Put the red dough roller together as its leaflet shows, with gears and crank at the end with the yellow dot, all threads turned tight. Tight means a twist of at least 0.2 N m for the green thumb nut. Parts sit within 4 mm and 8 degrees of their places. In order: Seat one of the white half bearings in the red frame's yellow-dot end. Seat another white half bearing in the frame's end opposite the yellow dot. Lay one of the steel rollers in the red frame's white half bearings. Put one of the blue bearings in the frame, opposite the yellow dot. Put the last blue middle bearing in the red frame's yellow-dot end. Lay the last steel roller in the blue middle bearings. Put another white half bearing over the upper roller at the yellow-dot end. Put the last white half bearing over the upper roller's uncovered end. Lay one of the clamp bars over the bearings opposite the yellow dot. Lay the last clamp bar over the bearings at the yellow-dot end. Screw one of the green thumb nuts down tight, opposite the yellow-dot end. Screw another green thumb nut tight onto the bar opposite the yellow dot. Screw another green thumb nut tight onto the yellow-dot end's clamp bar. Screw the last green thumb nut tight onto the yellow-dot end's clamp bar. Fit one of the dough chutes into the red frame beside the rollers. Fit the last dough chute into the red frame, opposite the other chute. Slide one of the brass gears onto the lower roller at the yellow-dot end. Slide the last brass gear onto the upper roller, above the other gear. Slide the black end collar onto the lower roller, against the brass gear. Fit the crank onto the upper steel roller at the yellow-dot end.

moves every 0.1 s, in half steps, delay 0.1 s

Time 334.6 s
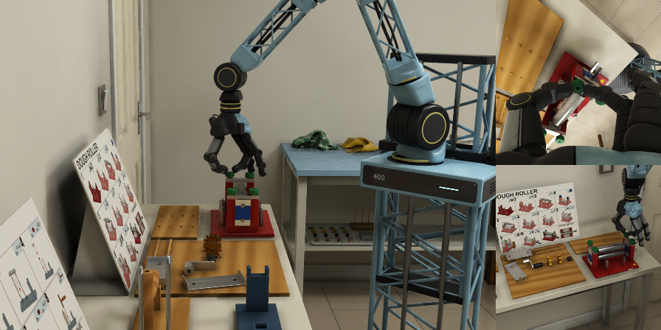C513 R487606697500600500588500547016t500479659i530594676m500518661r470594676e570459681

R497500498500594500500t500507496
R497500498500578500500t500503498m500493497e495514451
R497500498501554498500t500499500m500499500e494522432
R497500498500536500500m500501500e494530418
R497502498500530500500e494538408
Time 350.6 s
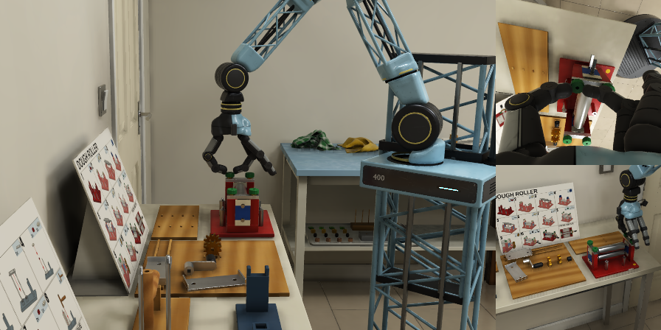C513 R487607697500600500599500517016t500478658i530615665m500517660r470617663e569458719

R498500499500540500500t500508496m500489494r500496503
R500500500500566500500i500497502m500488494r500496503
R498500499500586500500t500508496i500497502m500487494r500496503
R498500499500594500500t500509496i500497502m500486493r500496502
R500500500500596500500
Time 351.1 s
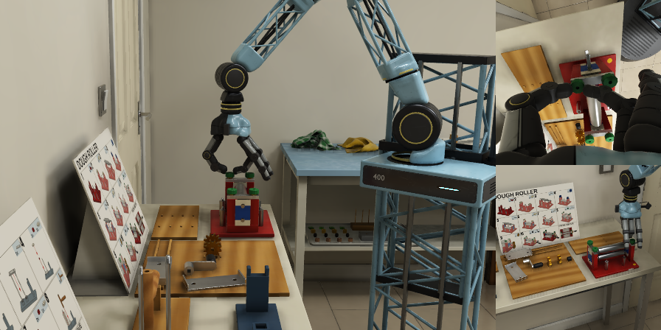C513 R487607697500600500596500473016t500478658i530610668m500518660r470610668e569458716

R500500500500594500500t500510495i500497502m500484492r500497502
R500500500500592500500
R500500500500592500500i500497502m500483491r500497502
R500500500500594500500t500511494i500497501m500482490e501500481
R500500500500594500500i500497501r500497502
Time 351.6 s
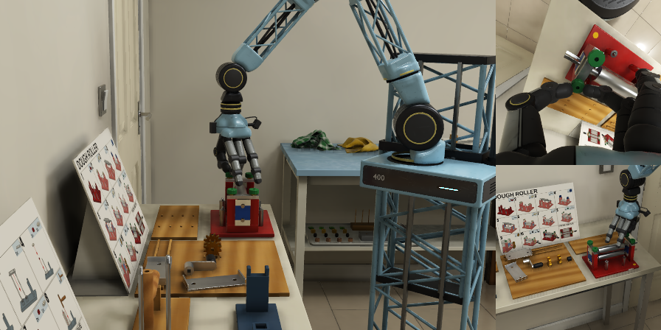C513 R487607697500600500550500413016t500478658i530606671m500518660r470606670e569457709

R499500502500592500500t500512493i500497501m500481489r500497501
R500500500500592500500
R500500500500594500500t500513493i500498502m500479488r500497501
R500500500500594500500
R500500500500592500500t500514492i500497502m500478487r500497502
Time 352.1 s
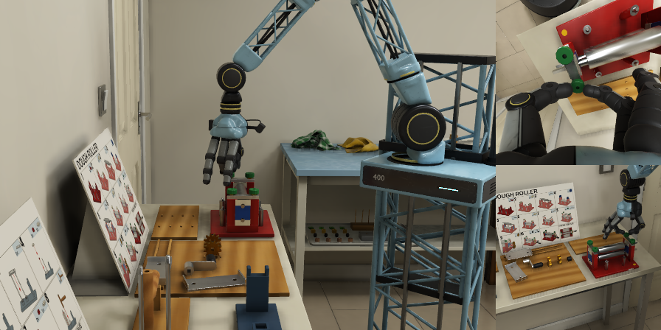C513 R486607697500600500459500409016t500478658i530602673m500518660r470601673e570457703

R500500500500592500500
R500500500500592500500m500477486r500497502
R500500500501594498500t500515491i500497501m500476485r500497502
R500500500501594498500
R500500500500592500500i500497501r500497501
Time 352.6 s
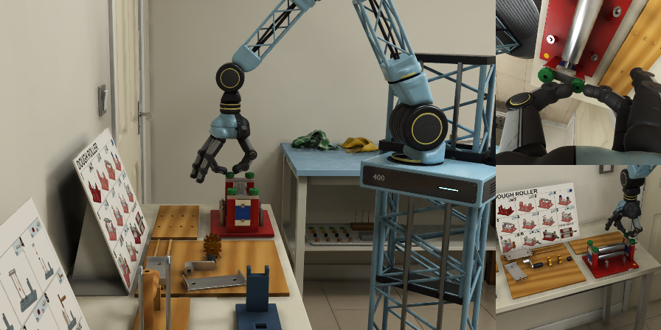C513 R486607697500600500404500471016t500478659i530598675m500518660r470598675e570457696

R500500500502592501500
R500500500502592501500
R500500500500594500500
R501500498500594500500
R501500498500594500500
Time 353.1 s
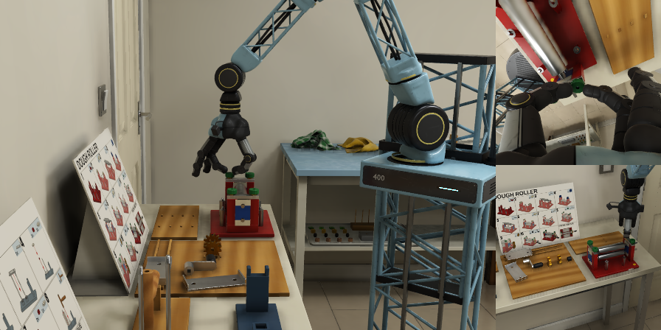C513 R486607697500600500415500553016t500478659i530596676m500518660r470595676e570458689

R501500498502594501500
R501500498502596501500
R500500497500596500500
R498500499500596500500
R498500499501594498500e498506472
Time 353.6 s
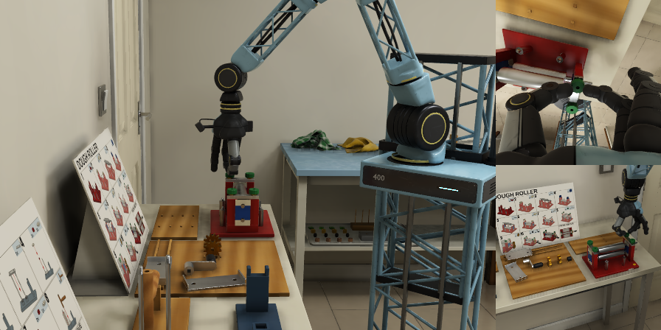C513 R487607697500600500487500599016t500479659i530596676m500518661r470595676e570459682

R498500499501586498500
R498500499500576500500
R498500499502562501500
R498500499500552500500
R498500499500546500500
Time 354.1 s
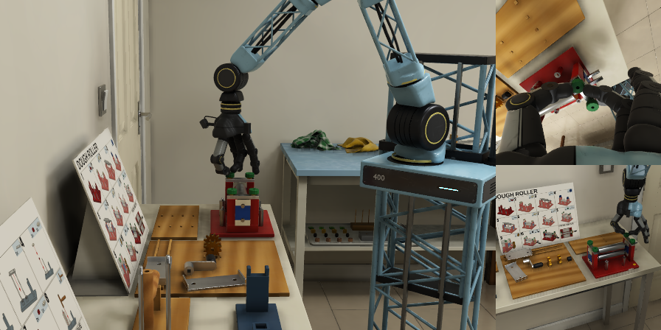C513 R487607697500600500557500582016t500479659i530596676m500518661r470595676e570460675

R498500499500546500500
R498500499501546498500
R498500499501546498500
R498500499500546500500
R498500499500548500500e497512466
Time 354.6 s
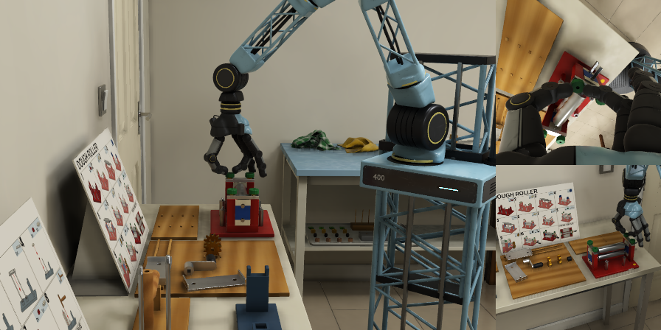C513 R487607697500600500586500550016t500479659i530596676m500518661r470595676e570462669

R497500500500548500500
R497500500500546500500
R497500500500546500500
R497500500501548498500
R497500500501548498500
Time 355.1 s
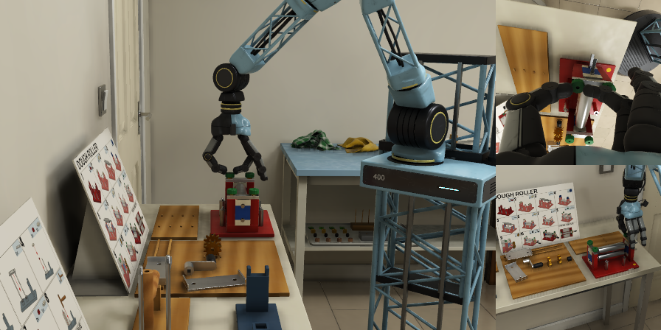C513 R487607697500600499600500509016t500479659i530596676m500518661r470595676e570465662

R497500500500546500500
R497502500500546500500e497522459
R499502502500548500500e492536434
R499502502501548498500e490550417
R497502500500540500500e489548424
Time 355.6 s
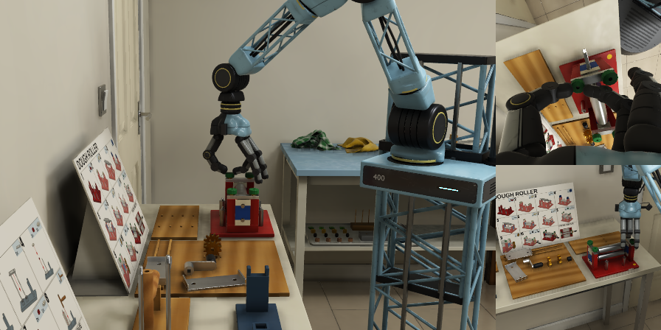C513 R487607697500600500594500467016t500479659i530596676m500518661r470595676e569470651

R497500500502522501500
R500500500500500500500e500500500
hold
hold
hold
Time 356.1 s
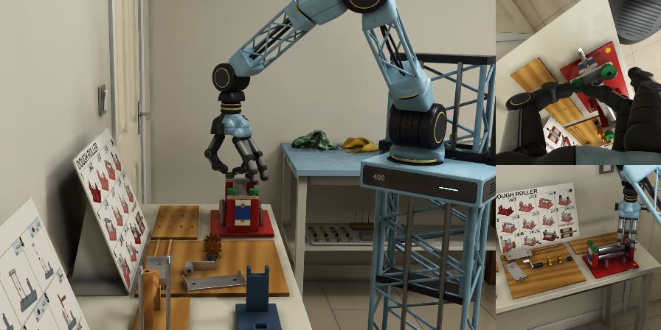C513 R487607697500600499588500453016t500479659i530596676m500518661r470595676e568475643

hold
Rt500514491i500499501m500477486
Rt500507496i500499500m500488494
Rt500499500i500500499m500499500
Ri500501500m500501500
Rt500499500i500501500
Rt500498500m500502500
Rt500497500m500502500
Rt500495500i500503498m500506500r500504498
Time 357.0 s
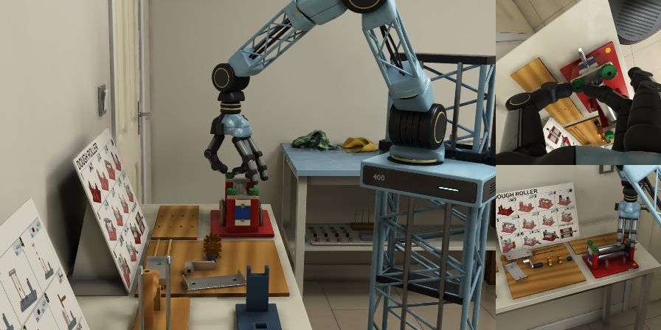C513 R487607697500600500588500453018t500478659i530596676m500519661r470595676e568475643

Ri500516491r500515492
Ri500517491m500504499r500520489
Rt500499499i500516490m500501499r500519488
Ri500514489r500514490
Ri500511491r500510492
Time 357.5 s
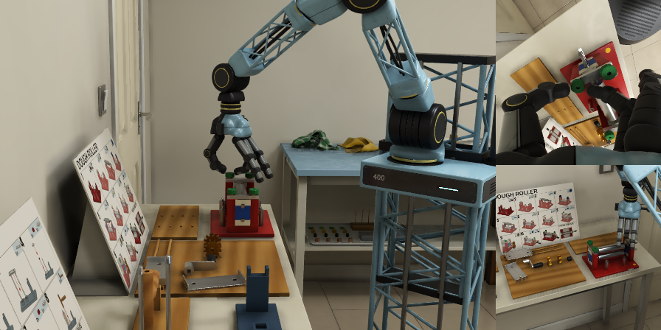C513 R487607697500600500588500453027t500474658i530611668m500524660r470611668e568475643

R500492500i500508493r500507494
R501482498i500505497e509502487
R501478484500498500500t500504500m500496500e515512469
R502484462500494500500t500505500m500495500r500501499e520522453
R503490439500484500500m500495500e526532435
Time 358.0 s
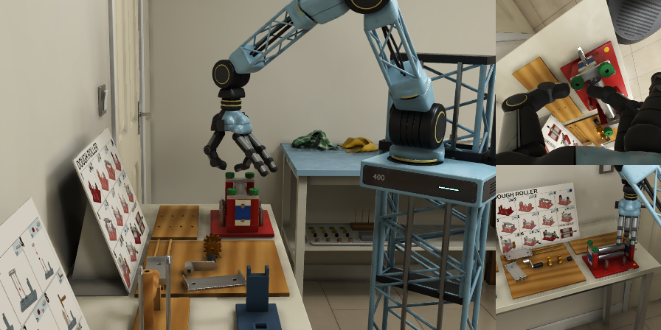C513 R487604696500600499588500453026t500474657i530624657m500523660r470624657e570476641

R505492423500472500500t500503500e533528438
R503492415500458497500t500499500m500498499e538506466
R504494417500446497500t500503498i500495504m500493497r500496504e536488494
R504494425500438497500t500501500i500500501m500499500r500501500e531478507
R506494429500434497500t500502499i500500501m500498499r500499501e526478511
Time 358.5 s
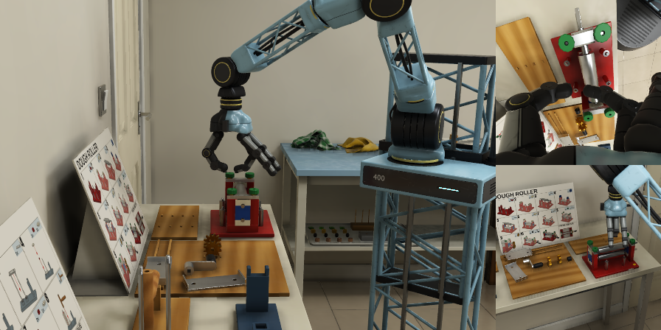C513 R488602679501600500597499476017t500478658i530625657m500518659r470624657e579479630

R505494433500434497500t500504499i500495504m500494498r500497503e522480513
R503494436498434499500t500501501i500501499m500502501r500502498e520482514
R503496436500434497500i500503497r500504497e515478520
R504496435500434497500i500505496r500503497e513476526
R504494435500434497500i500505496m500502501
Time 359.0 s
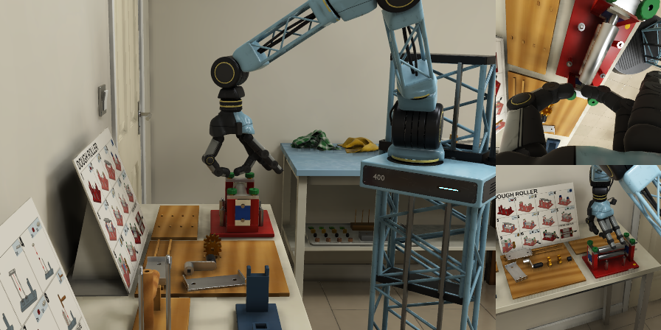C513 R489600659503600502591496541012t500481657i530620661m500516659r470624658e585474633

R506494436501434498500r500501499
R504494435500434500500
R504496435500434500500
R503494436501434498500
R504494435501434498500r500502498
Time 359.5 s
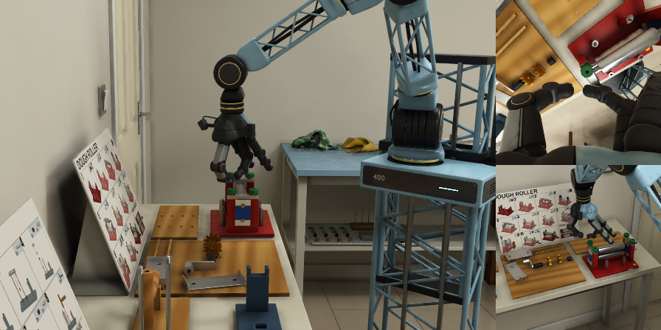C513 R490599642503600505551494586014t500480658i530623658m500518660r470623658e588470637

R506496436503434500500
R505494437502434501500
R506496436500434500500
R505494437500434500500
R505494437502434501500
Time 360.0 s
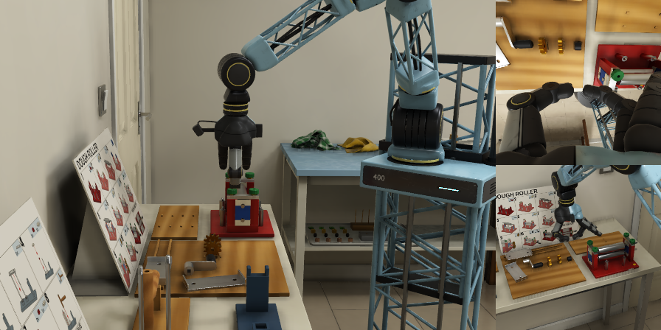C513 R491598625500600508491492599014t500480658i530623658m500518660r470623659e589469638

R504494435502434501500
R506496436502434501500
R505496437500434503500
R505494437499434502500
R505494437499434502500
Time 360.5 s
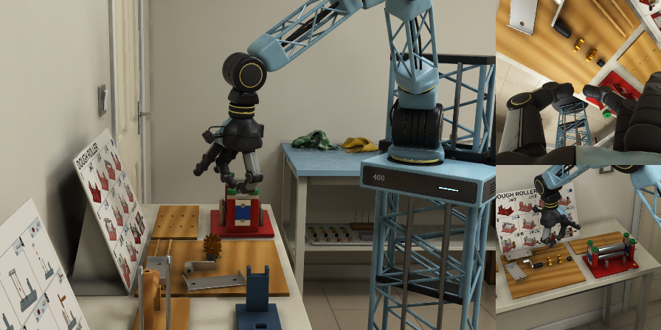C513 R493596608494599508436490576014t500480658i530623658m500518660r470623659e590468638

R505496437500436503500
R505496437500436503500
R506496436500434503500
R504496435499434502500
R505502433499438502500
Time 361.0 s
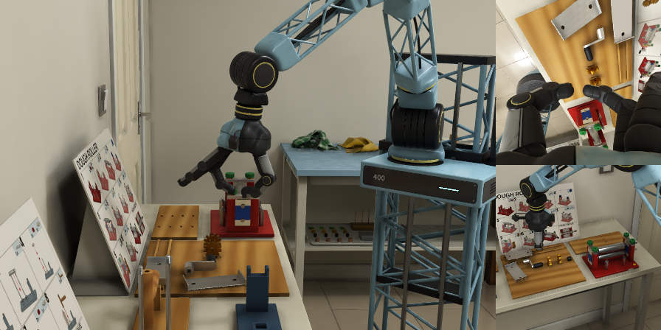C513 R494595591488599504404488525014t500480658i530623658m500518660r470623659e588468639

R504510427498442503500
R505530430499450502500
R503548443499462502500
R502570462497476500500
R501588481497490500500
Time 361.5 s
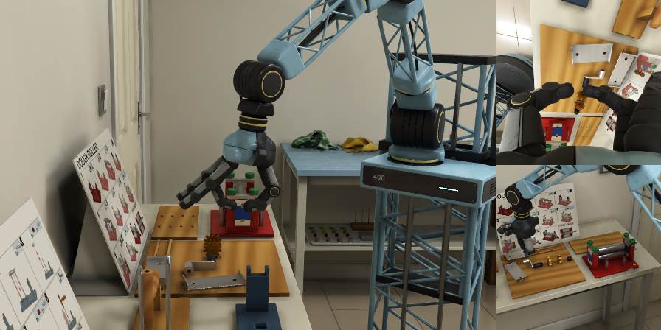C513 R495599575487599498403487480014t500480658i530623658m500518660r470623659e583473636

R501596496
R501592498497500500500
R502574501
R499556504
R499536502
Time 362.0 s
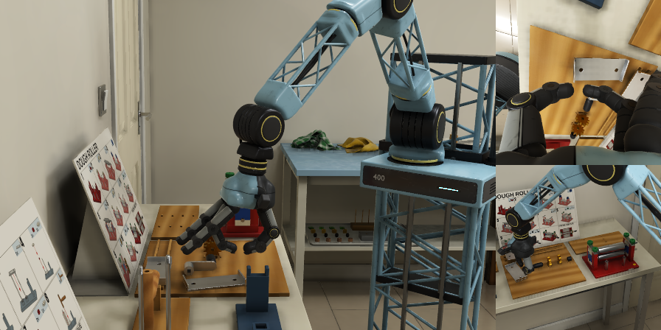C513 R495623571487599496405486472014t500480658i530623658m500518660r470623659e576482628

R500520500
R500506500
R500502500
hold
hold
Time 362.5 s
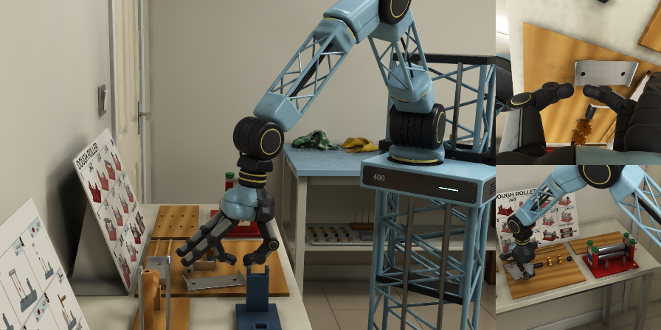C513 R495628571487599495405486472014t500480658i530623658m500518660r470623659e574484627

hold
hold
R502502501
R502508501502500501500
R502518501
R500526500
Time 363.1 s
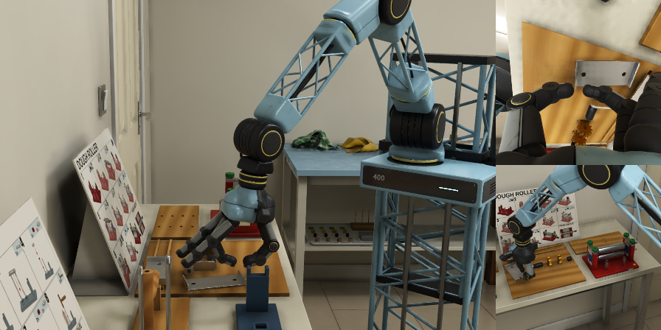C513 R495630571486599496405486472014t500480658i530623658m500518660r470623659e575484626

R499528502
R499522502502500501500
R500514500
hold
hold
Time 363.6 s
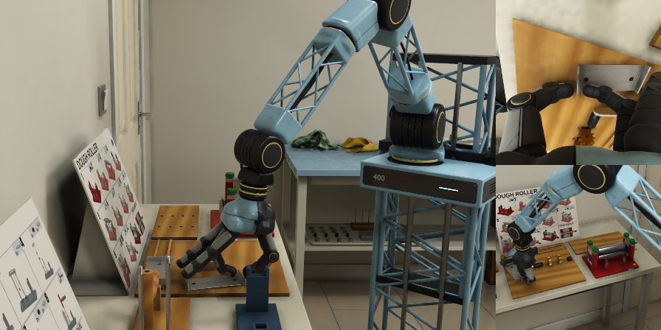C513 R495635571486599497405486472014t500480658i530623658m500518660r470623659e573487623

R502500501t500502500m500499500r500502498
Rt500505500m500495500
hold
Rt500504500m500495500
Rt500504500m500495500
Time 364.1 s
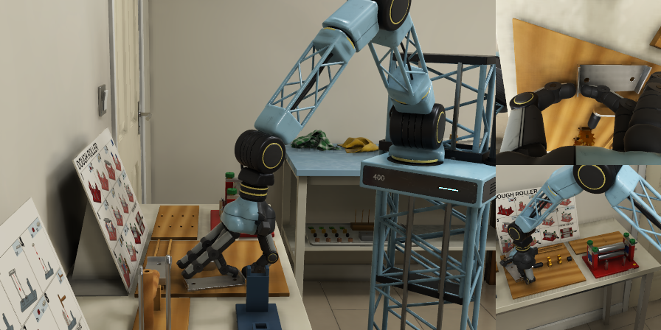C513 R495635571486599497405485472006t500484658i530623658m500513660r470622659e574487623

Rt500504500m500495500
Rt500504500m500495500
Rt500501498i500501499m500497498r500502498
Rt500505495i500498501m500490493r500499501
Rt500510493i500494505m500483488r500496504
Rt500511493i500492506m500482488r500492506
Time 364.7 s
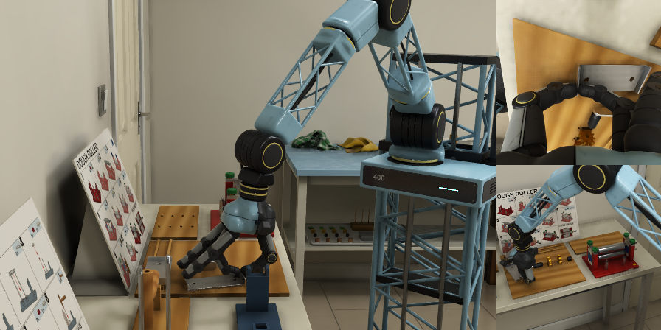C513 R495635571486599497405486472000t500487657i530622660m500509659r470621660e574487623

Rt500512493i500494505r500491507
Ri500495503m500482489r500492506
Ri500498501r500492505
Ri500498501r500495503
Ri500493504r500496503
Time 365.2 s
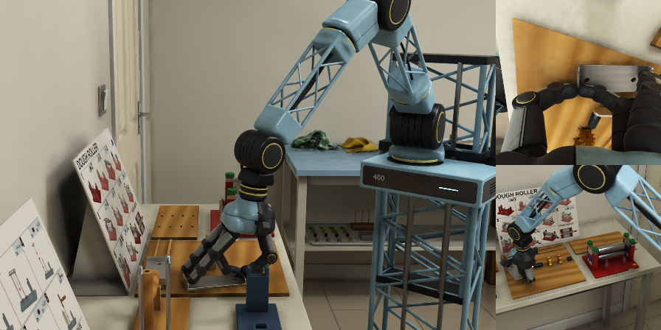C513 R495635571486599497405486472000t500488657i530610669m500508659r470609669e573488623

Rr500494503
Ri500493504r500496502
R499498502i500494503r500501499
hold
R500498500i500495502
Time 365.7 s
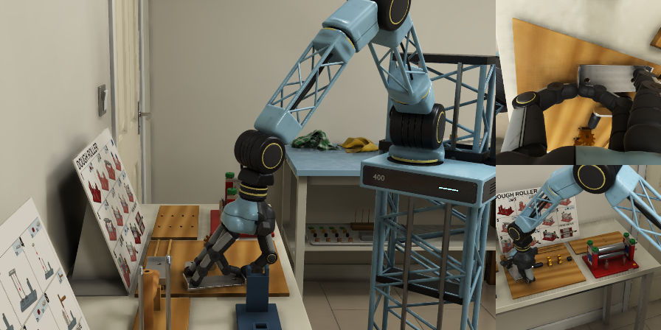C513 R495635571486599497405486472000t500488657i530603672m500508659r470599676e573488623

Ri500495502
hold
R500490500i500496502
R500476500
R500456500
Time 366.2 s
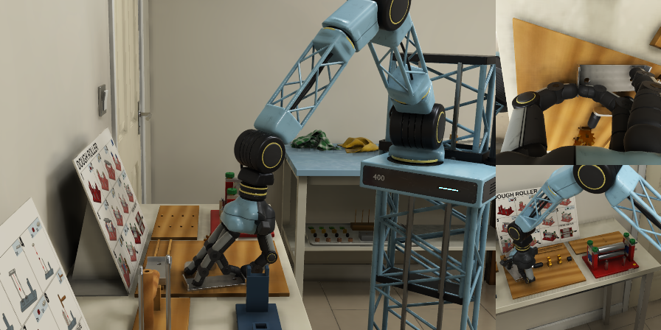C513 R495635571486599497405486472000t500488657i530598675m500508659r470603674e574487624

R499436502
R499422504500498500500
R499414509e525460530
R496416524500494500500e523458538
R493426541500490500500
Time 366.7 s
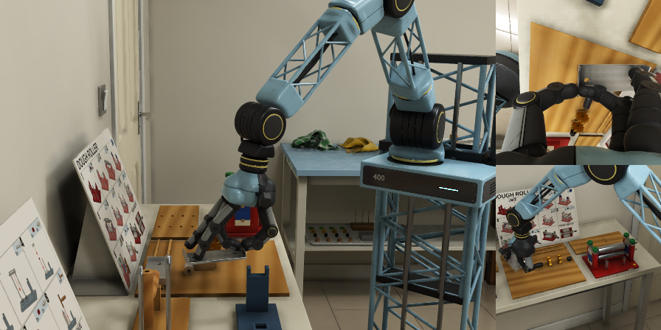C513 R495618572486599497405485471000t500488657i530597675m500508659r470603674e579479630

R491444562501484498500
R490462578501478498500
R487476586500474500500
R485486592500470500500
R486490590500468500500
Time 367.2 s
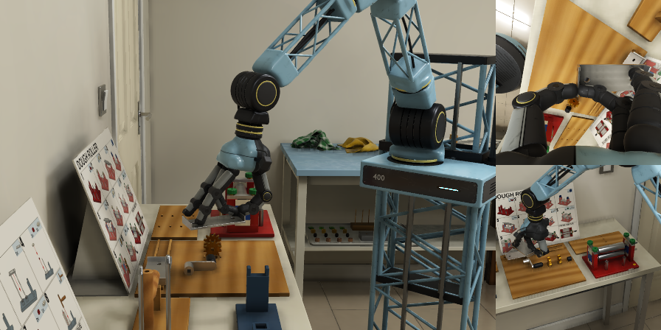C513 R493605589487599494411486456000t500488657i530597675m500508659r470603674e580468645

R486492590500468500500
R489490590500470497500
R488490591500470497500
R486490590500468500500
R484490589500468500500
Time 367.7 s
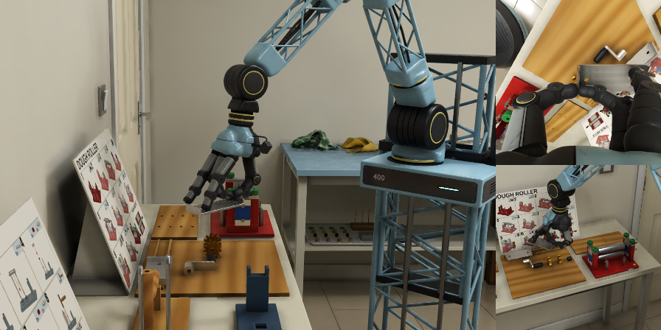C513 R489603612490599490428486433000t500488657i530597675m500508659r470603674e576462662

R487492589500470500500
R486492590500470500500
R489490590500468500500
R486490590501468498500
R486492590501470498500
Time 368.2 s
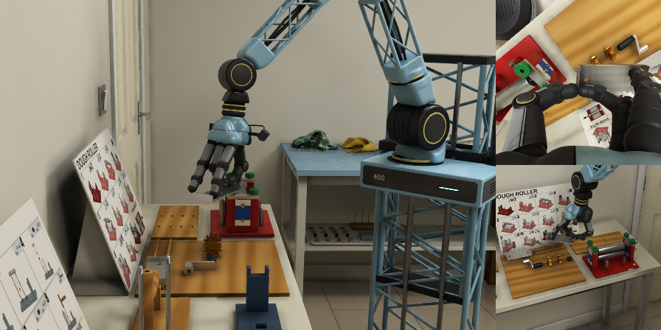C513 R486600636492599488450485414000t500488657i530597675m500508659r470603674e574458677

R486492590501470498500
R487490589500468500500
R487490589500468500500
R486492590500470500500
R484492589500470500500
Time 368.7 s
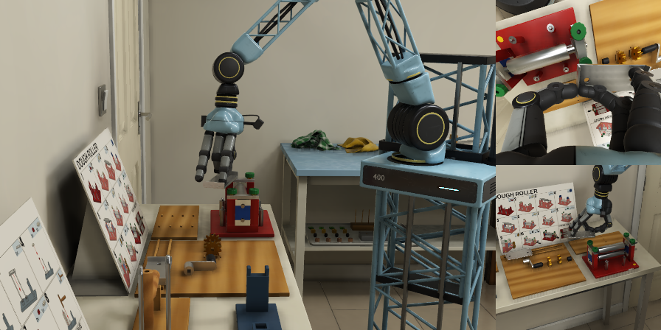C513 R482598659497599486477486404000t500488657i530597675m500508659r470603674e572457689

R486496590501472498500
R487506589501474498500
R488524580500480500500
R490542564500486500500
R493558541500492500500
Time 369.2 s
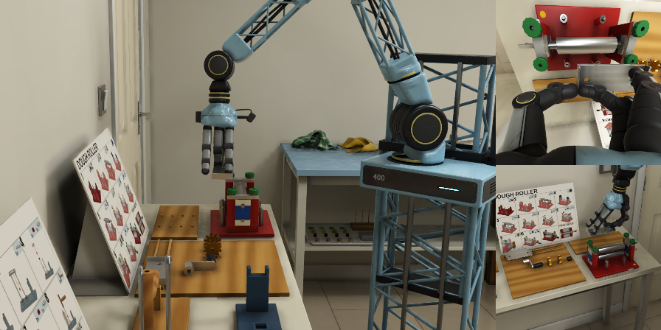C513 R479599682500599486501486401000t500488657i530597675m500508659r470603674e568458698

R498570520
R501566508
R500552503500500500500
R500532500
R500518500
